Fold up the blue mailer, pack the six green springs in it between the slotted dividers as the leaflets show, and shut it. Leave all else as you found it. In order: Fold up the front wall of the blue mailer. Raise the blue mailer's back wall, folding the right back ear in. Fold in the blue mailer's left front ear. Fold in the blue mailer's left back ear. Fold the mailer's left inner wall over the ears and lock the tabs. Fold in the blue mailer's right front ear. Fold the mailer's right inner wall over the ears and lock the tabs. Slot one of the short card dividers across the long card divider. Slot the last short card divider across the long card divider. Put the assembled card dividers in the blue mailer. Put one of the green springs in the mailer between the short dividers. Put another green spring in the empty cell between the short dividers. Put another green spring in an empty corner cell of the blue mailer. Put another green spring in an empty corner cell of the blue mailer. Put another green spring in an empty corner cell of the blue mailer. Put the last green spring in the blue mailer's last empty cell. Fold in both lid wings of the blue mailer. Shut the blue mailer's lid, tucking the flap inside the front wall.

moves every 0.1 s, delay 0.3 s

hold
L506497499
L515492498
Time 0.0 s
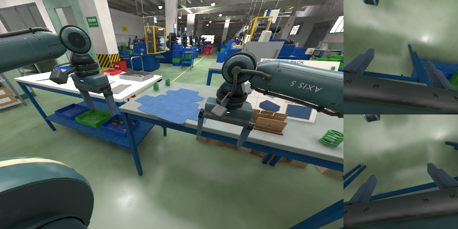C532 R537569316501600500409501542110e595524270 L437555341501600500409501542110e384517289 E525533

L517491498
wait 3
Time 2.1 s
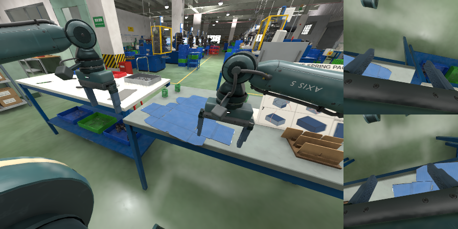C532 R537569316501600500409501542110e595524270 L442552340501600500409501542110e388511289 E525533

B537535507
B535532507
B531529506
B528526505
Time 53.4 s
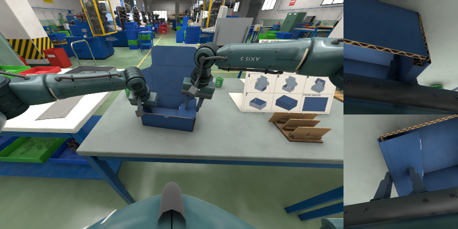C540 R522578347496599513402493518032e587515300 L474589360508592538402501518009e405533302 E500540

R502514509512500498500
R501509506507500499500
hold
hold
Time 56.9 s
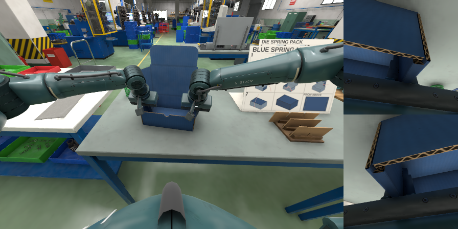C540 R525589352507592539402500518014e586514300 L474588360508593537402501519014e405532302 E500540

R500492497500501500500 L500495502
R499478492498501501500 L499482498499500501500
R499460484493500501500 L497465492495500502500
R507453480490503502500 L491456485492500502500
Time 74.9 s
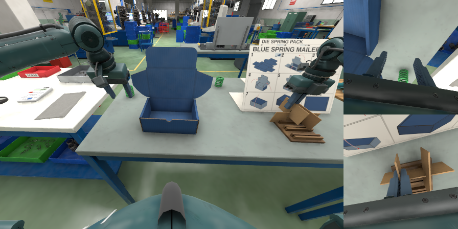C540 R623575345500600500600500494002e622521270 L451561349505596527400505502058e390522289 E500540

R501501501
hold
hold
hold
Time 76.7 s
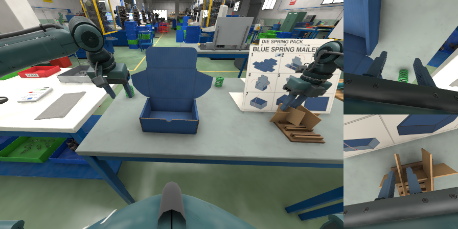C540 R623576345500600500600500494025e622522270 L452561349505596527400505502058e390522289 E500540

R500480499500499500500
R501475497501489500500
R504479496501474500500
R506487494500461499500
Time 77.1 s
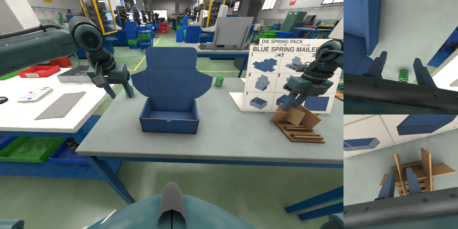C540 R623574345500600500600500494025e622522270 L451561349505596527400505502058e390522289 E500540

R507493493500454499500
R507496493500451499500
R508497493500451500500e503500494
R508497493500451500500e503500494
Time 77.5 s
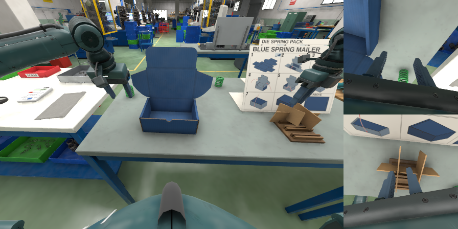C540 R624566343501600500594499535025e623520268 L452561349505596527400505502058e390522289 E500540

R507496493501451499500e504502494
R506497494500457499500e502501495
R505497496500467500500
R503498498500480500500
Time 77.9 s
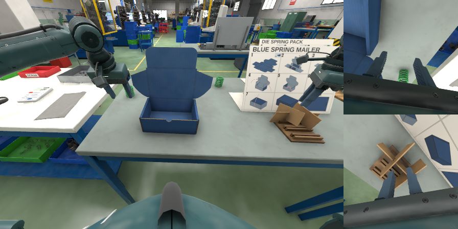C540 R628565340500600500547500588025e624521266 L452561349505596527400505502058e390522289 E500540

hold
hold
R500502500500500500500
R500513500
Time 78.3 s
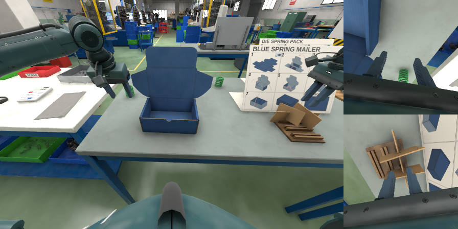C540 R629563339500600500507500600025e625521264 L451561349505596527400505501058e390522289 E500540

R501524501
R501528501
R501527500
R501526500
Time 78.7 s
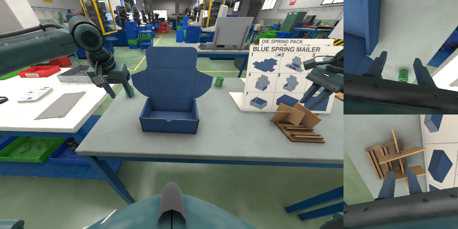C540 R629567339500600500507500600025e625522264 L452561349505596527400505502058e391522289 E500540

R500524500
R500515500
R500505500
hold
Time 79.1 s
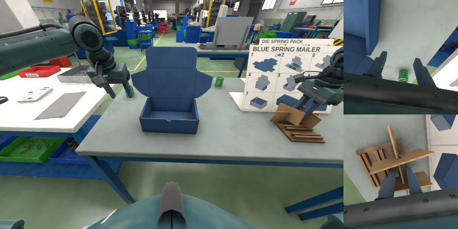C540 R630579339500600500507500600025e626526263 L452561349505596527400505502058e390522289 E500540

hold
R500500500500500500474
hold
hold
hold
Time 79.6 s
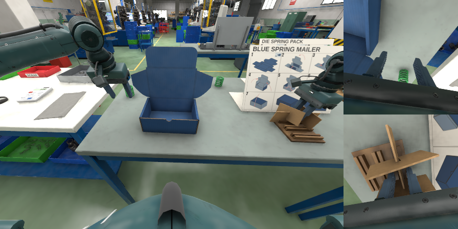C540 R630581339500600500507500600025e627527263 L452561349505596527400505502058e390522289 E500540

hold
hold
hold
hold
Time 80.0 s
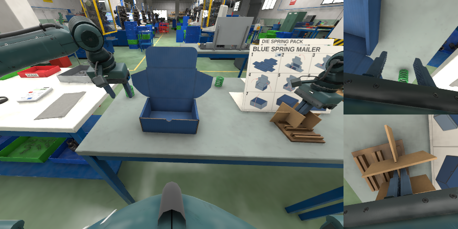C540 R630581339500600500507500600002e627527263 L452561349505596527400505502058e390522289 E500540

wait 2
R500493500
R500480500
R498465500
R495454499e495483502
R481457496e496483500
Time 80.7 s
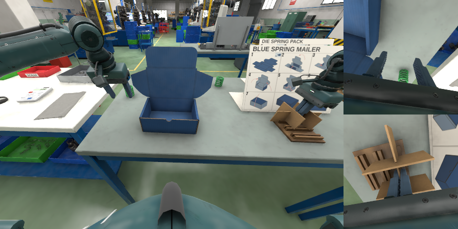C540 R630579339500600500507500600002e627527263 L451561349505596527400505502058e390522289 E500540

R461474492e499489496
R445488490
R437495488
R434497487
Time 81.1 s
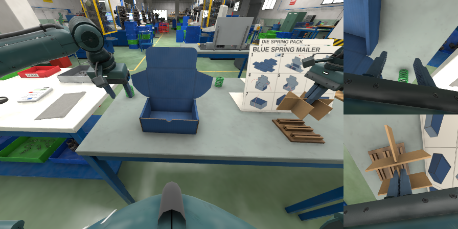C540 R624562338501600501507499600002e625522263 L452561349505596527400505502058e391522289 E500540

R433498487
R433499487e490487511
R433499487e486484515
R433498488e483483519
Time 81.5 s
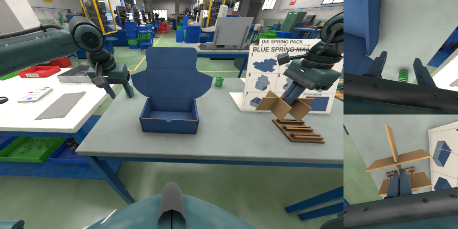C540 R598560333501600501507499600002e625519263 L451561349505596527400505501058e390522289 E500540

R433498489e479482522
R433498493e472481527
R434498500e465481531
R434498507499500501500e458482534
